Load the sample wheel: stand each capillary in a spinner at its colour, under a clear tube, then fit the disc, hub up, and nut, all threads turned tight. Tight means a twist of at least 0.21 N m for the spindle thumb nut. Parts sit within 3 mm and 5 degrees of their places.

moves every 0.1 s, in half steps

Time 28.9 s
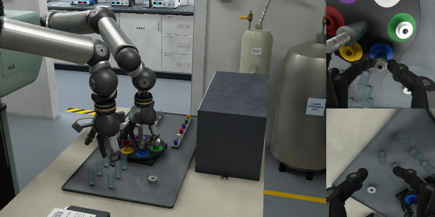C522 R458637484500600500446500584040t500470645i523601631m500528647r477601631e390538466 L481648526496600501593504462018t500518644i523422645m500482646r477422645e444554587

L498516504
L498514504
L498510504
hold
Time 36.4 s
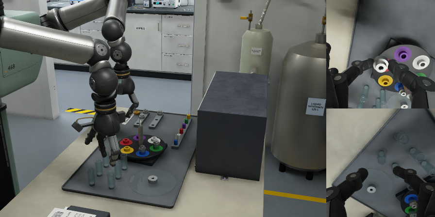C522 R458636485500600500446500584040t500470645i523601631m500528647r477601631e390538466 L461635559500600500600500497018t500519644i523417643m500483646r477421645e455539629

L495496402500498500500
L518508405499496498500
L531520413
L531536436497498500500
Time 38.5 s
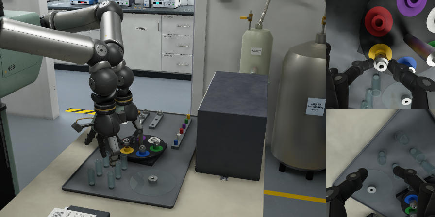C522 R458637485500600500446500584040t500470645i523601631m500528647r477601631e390538466 L467648532502600503600498501018t500519644i523417643m500484645r477421645e449550599

L498514504
L500512503
L500510503
hold
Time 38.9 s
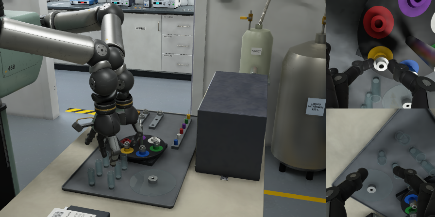C522 R458637485500600500446500584040t500470645i523601631m500528647r477601631e390538466 L467651532502600502600498501018t500519644i523417643m500484645r477421645e450552598

hold
hold
L498500504500502500500t500494498m500509497
Lt500501500m500501500
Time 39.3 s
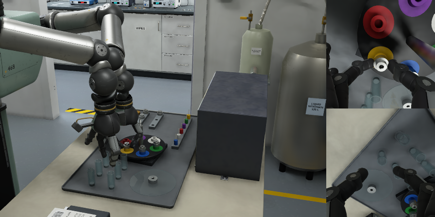C522 R458637485500600500446500584040t500470645i523601631m500528647r477601631e390538466 L467652532502600502600498500018t500519644i523417643m500483646r477421645e450552598

L498500504500502500500m500499500
Lt500501500
Lt500501500m500499500
Lt500501500
L500492503t500505500i500499499m500495500r500498499
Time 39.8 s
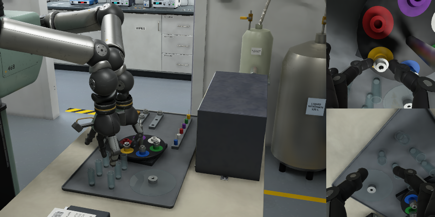C522 R458637485500600500446500584040t500470645i523601631m500528647r477601631e390538466 L467652532502600502600498499022t500521644i523417643m500481646r477421645e450552598

L497484502t500510500i500490493m500490500r500488493
L495466504500502500500t500508500i500488492r500484490e494476502
L490450513500504500500i500487491r500484489
L473444534500506500500i500490492r500488491
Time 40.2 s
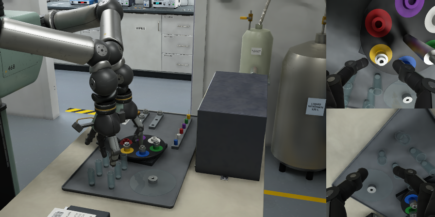C522 R458637485500600500446500584040t500470645i523601631m500528647r477601631e390538466 L466645533502600503600498498039t500529644i523407636m500472646r477407636e449547600

L456450557498508501500i500492494m500500501r500492494
L452464578498508501500t500500501i500494496r500495496
L457482591498508501500
L473496599500508503500i500499499r500499499
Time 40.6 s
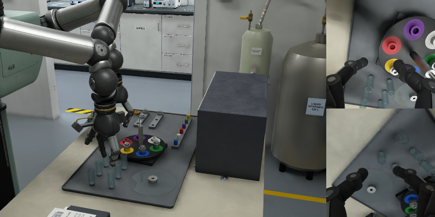C522 R458636485500600500446500584040t500470645i523601631m500528647r477601631e390538466 L457637549502600501600498492040t500530645i523398630m500472647r477398630e453541618

L495504602500508503500r500499499e513494591
L519510597501508502500i500498498
L533514596501508502500
L542518594500508503500
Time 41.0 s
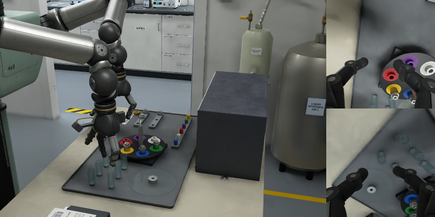C522 R458637485500600500446500584040t500470645i523601631m500528647r477601631e390539466 L460640570501600501599499486040t500530645i523400631m500472647r477398629e455540638

L547520590498508501500
L547524590500508500500e497516571
L544526590500508500500e491512567
L538526592500506500500
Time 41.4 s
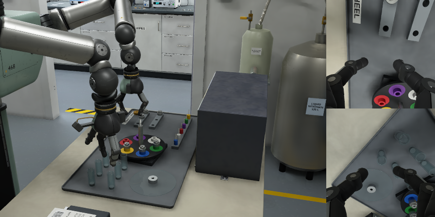C522 R458636485500600500446500584040t500470645i523601631m500528647r477601631e390538466 L471645590501600500598499479040t500530645i523400631m500472647r477398629e454543656

L533528591500506500500
L522528581500508500500
L515526569500508500500
L508518549500506500500
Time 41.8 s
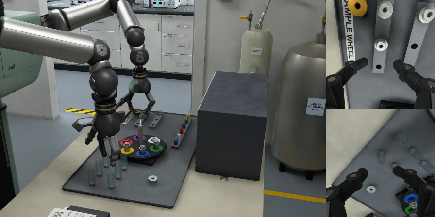C522 R458636485500600500446500584040t500470645i523601631m500528647r477601631e390539466 L477652608500600499597500474040t500530645i523399631m500472647r477398629e451548671

L504510528500504500500
L499504511
hold
hold
